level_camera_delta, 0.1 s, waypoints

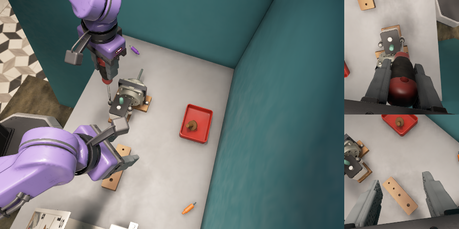R -36 561 198, 45 81 38, 65 0 -76, 60. L -91 549 398, 0 100 0, -79 0 62, 32. Camera 788, 12 88 45, 99 -13 0

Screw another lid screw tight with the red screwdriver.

R500500501 L499503501500449500468
